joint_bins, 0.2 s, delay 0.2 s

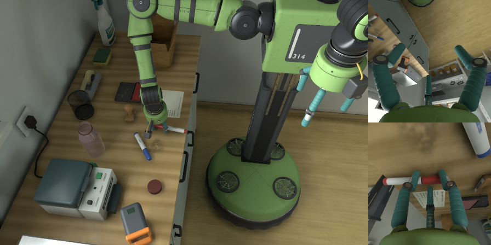R joints 18 102 -74 112 -97 43 -8, 187 -485 20, -16 2 -99, 38 -92 -8, 47. L joints 126 2 -89 72 -56 102 -105, 409 -61 464, 0 0 -100, 0 100 0, 102. Torso joints 834. Camera 849 -281 965, -59 -10 -80, -13 99 -2

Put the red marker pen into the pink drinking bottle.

128 128 128 127 128 128 127 118 128 127 128 127 128 128 128 255 128
